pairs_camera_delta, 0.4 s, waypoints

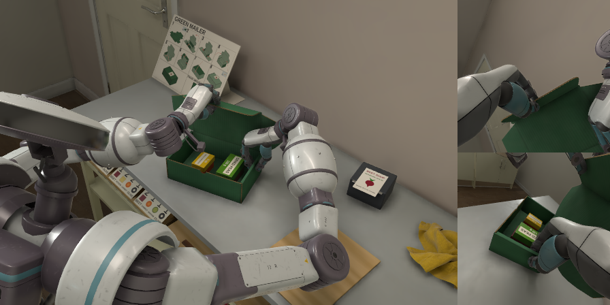R 86 42 1502, -6 76 65, -88 -34 32, 4, tips 21 45 152, 29 68 154, 6 70 154. L -47 -150 1404, 35 -2 94, -27 95 12, 0, tips 22 -50 153, 29 -68 154, 6 -68 154. Base. Camera 1059, 2 -77 -63

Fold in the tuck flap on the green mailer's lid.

R: position x=+1 y=+0 z=+3 rotation rx=-0.9 ry=-0.1 rz=-0.2 grip=-4 thumb thumb_x=+3 thumb_y=+22 thumb_z=-8 index index_x=+0 index_y=-15 index_z=-6 middle middle_x=+0 middle_y=-7 middle_z=-3 | L: position x=+2 y=+2 z=+7 rotation rx=-0.6 ry=-0.2 rz=+0.1 thumb thumb_x=+2 thumb_y=-23 thumb_z=-9 index index_x=-1 index_y=+14 index_z=-6 middle middle_x=+0 middle_y=+8 middle_z=-3 | base forward=+0 left=+0 turn_left=+0.0
